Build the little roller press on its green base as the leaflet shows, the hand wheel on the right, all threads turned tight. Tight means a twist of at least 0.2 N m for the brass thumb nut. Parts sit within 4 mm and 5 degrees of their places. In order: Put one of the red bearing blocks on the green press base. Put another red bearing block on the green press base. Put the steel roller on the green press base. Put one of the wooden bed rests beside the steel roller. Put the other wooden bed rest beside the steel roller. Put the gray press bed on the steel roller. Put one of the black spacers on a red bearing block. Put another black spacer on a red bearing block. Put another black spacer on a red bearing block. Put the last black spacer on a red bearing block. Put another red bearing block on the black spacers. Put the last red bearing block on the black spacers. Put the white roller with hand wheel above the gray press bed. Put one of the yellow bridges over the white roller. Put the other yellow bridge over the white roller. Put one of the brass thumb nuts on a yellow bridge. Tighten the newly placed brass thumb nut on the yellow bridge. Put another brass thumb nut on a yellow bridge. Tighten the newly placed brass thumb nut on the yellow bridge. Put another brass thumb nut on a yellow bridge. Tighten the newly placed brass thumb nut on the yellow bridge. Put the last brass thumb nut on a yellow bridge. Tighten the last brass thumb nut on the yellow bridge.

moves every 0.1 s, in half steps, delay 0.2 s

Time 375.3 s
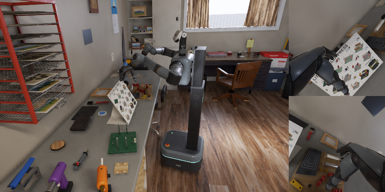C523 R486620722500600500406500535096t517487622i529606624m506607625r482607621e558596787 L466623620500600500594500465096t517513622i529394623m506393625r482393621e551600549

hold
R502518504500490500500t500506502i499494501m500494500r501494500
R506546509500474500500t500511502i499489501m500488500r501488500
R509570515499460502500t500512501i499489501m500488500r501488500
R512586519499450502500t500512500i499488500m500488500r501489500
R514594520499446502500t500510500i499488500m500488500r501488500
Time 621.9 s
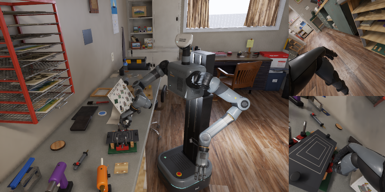C523 R463685534500600500400500500008t517535624i525559624m506560624r486543556e486643625 L583733469500600500533500594096t517513622i529394623m506393625r482393621e662642527

R500522500
R501512503
hold
Rt501513496i500495498m500493497
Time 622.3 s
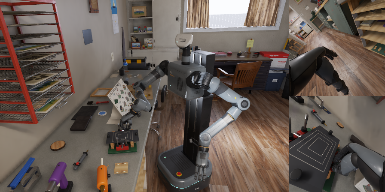C523 R463690534500600500400500500008t517535624i525559624m506560624r486543556e487644625 L583733469500600500533500594096t517513622i529394623m506393625r482393621e662642527

R500504500t501514495i500494498m500492497
R500500500t501516495
hold
Rm500491496
Rt502515495
Rt502513496m500492497
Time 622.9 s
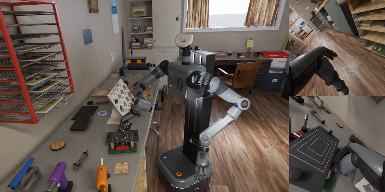C523 R463690534500600500400500500008t517535624i525559624m506561624r486543556e487644625 L583733469500600500533500594096t517513622i529394623m506393625r482393621e662642527

R500502500t501505499i500498500m500497499
R500504500500502500500t500499500i500501500m500501500
Ri500501500
Rt500498500i500502500m500502500
R500504500t500498500i500502500m500502500
R500504500500498500500t500495500i500505500m500505500
Rt500494499i501508500m500505500r500499504
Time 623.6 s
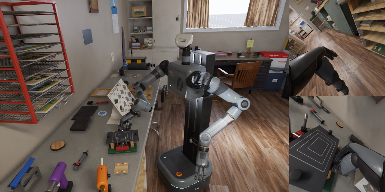C523 R463690534500600500400500501012t517533624i525560624m506563624r486543556e487644625 L583733469500600500533500594096t517513622i529394623m506393625r482393621e662642527

R500500500i501509501m500505501r500499505
R497482501t500498500i501509501m500504501r500499505
R497460501i501509501m500501500r500499505
R498438499i500504501m500498500r500499505
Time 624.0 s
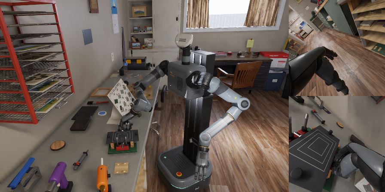C523 R464689534500600500400500500022t517527623i525565624m506568625r487542560e487644625 L583733469500600500533500594096t517513622i529394623m506393625r482393621e662642527

R500424500i500497500m500497500r500499504
R500422500i499495500e485472491
R500430500r500499501e485472491
R500456500i500498500
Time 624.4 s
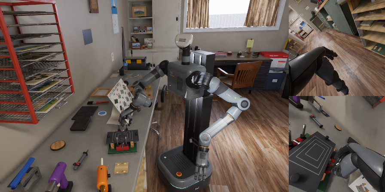C523 R463676534500600500400500500024t517527624i526570625m506567625r487541566e484640624 L583733469500600500533500594096t517513622i529394623m506393625r482393621e662642527

R500484500
hold
hold
hold
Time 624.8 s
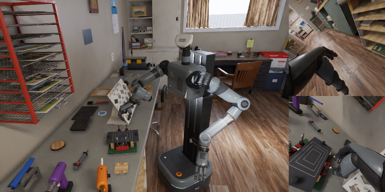C523 R463668534500600500400500500022t517527624i525566625m506566625r487540566e483638623 L583733469500600500533500594096t517513622i529394623m506393625r482393621e662642527

Rt500498500i500504501m500501500
Rt500487502i501515503m500510502r500499510
Rt500473501i503527502m500520503r500505532
Rt501468499i503529499m500533501r498535552
Rt500472496i502524496r495562543
Rm500519497r495559521
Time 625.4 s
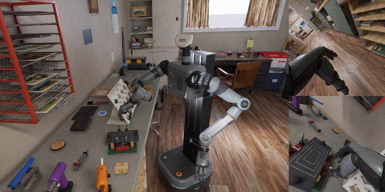C523 R463668534500600500400500500059t517509626i527588628m506581627r487540589e483638623 L583733469500600500533500594096t517513622i529394623m506393625r482393621e662642527

Rm500510498
Rr499514498
R499498502t500501500i500498500m500500499r500502499
R485478505t500506502i499493501m500492500r501494499
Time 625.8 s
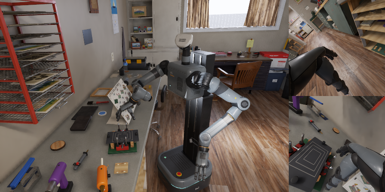C523 R463668534500600500400500500096t516488622i529605624m506606625r482603622e483638623 L583733469500600500533500594096t517513622i529394623m506393625r482393621e662642527

R467454508t500512502i499488501m500489500r501489499
R446434519t500516501i499491499m500488500r501490499
R430422530m500489500r501489500
R422416544501500503500t500509500i500494499m500488500r501487500e477454533
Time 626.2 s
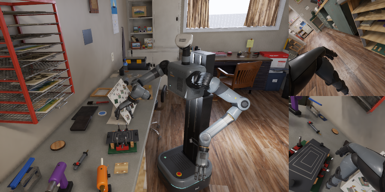C523 R459661535500600500400500499083t517496624i528594627m506597625r483597621e481634624 L583733469500600500533500594096t517513622i529394623m506393625r482393621e662642527

R421414553t500510500i499490500m500488500r501487500e478452540
R426418563t500513500i499488500m500488500r501488500
R430420572501498503500i499488500m500488500r501489500
R436424582t500509500i499494500m500495500r500495500
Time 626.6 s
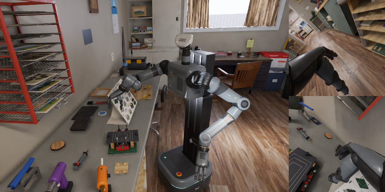C523 R442643545499600500400499499056t517510624i527584625m506582625r484582621e477624633 L583733469500600500533500594096t517513622i529394623m506393625r482393621e662642527

R443428589501500503500t500502500i500495500m500495500r500496500
R451436599501500503500t500502500i500496500e503472572
R459442606i500498500m500499500e509474581
R469448612501500503500t501507499i500496499m500498499e515478582
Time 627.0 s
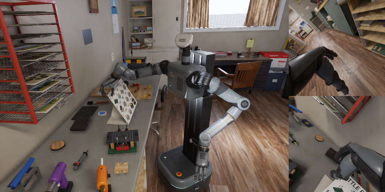C523 R429626564497600500400497498038t517519624i526574625m506573625r485574621e476618647 L583733469500600500533500594096t517513622i529394623m506393625r482393621e662642527

R476456616t500502500i500499500m500499500e523484585
R484462622e534486591
R494470625499498502500m500501500
R500480627
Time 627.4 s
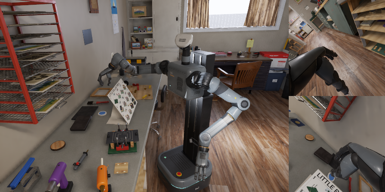C523 R423615590495600500400495498032t517523624i526571624m506572625r485573621e482614666 L583733469500600500533500594096t517513622i529394623m506393625r482393621e662642527

R506488628502500501500
R513496628
R518502628e574522571
R523508627500500500500e571548553
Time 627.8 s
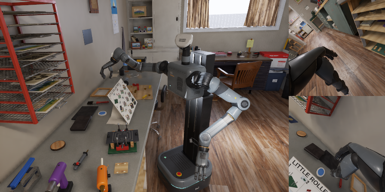C523 R424611618494600500400494497034t517522624i526572625m506572624r485573621e496612686 L583733469500600500533500594096t517513622i529394623m506393625r482393621e662642527

R526516626e569562540
R529522625e566570526
R533528623503500499500
R536534621
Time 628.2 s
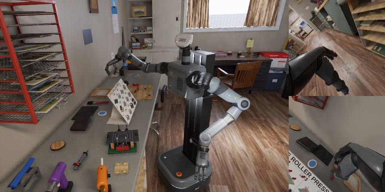C523 R430614648493600499400493496034t517522624i526572625m506572624r485573621e512626695 L583733469500600500533500594096t517513622i529394623m506393625r482393621e662642527

R537538619
R539542617500500496500
R541548617
R543554613
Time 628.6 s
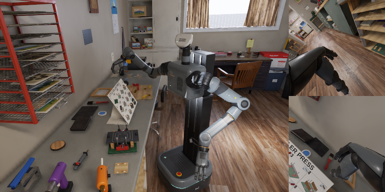C523 R438620671492600500400492495034t517522624i526572625m506572624r485573621e527639697 L583733469500600500533500594096t517513622i529394623m506393625r482393621e662642527

R544556609
R545558607502500497500
R546562605
R545566603500500496500
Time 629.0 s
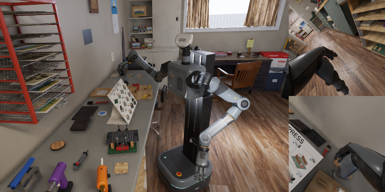C523 R448632696494600500400494494034t517522624i526572625m506572624r485573621e541648695 L583733469500600500533500594096t517513622i529394623m506393625r482393621e662642527

R544568600
R547570596
R548572595501498498500
R547576592
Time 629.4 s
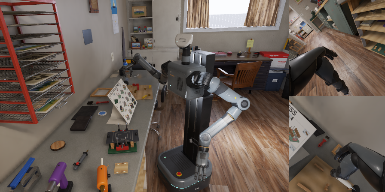C523 R460648721496600500400496494034t517522624i526572625m506572624r485573621e551652693 L583733469500600500533500594096t517513622i529394623m506393625r482393621e662642527

R546580589502500497500
R547582588
R545584584501500498500
R540580573
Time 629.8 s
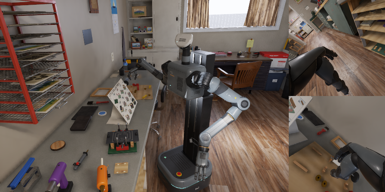C523 R469663738497600500400497493034t517522624i526572625m506572624r485573621e557653692 L583733469500600500533500594096t517513622i529394623m506393625r482393621e662642527

R533572560501498498500
R525560543
R516550531
R508530517
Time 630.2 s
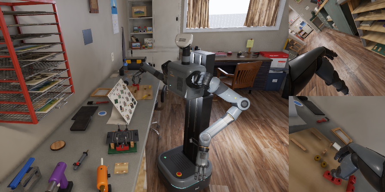C523 R478680754498600499400498492034t517522624i526572625m506572624r485573621e558652693 L583733469500600500533500594096t517513622i529394623m506393625r482393621e662642527

R504510505
hold
hold
hold
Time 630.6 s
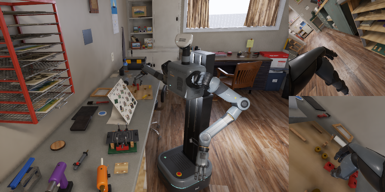C523 R479686757498600500400498492034t517522624i526572625m506572624r485573621e558652693 L583733469500600500533500594096t517513622i529394623m506393625r482393621e662642527

hold
R495518501500502500500
R490534501500504500500
R493538500
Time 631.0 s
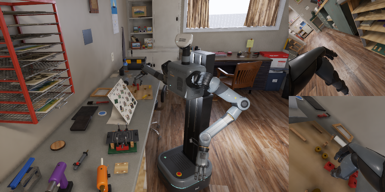C523 R479687757498600500400498492034t517522624i526572625m506572624r485573621e557653692 L583733469500600500533500594096t517513622i529394623m506393625r482393621e662642527

R498534499
R500528500
R500522500
R500512500
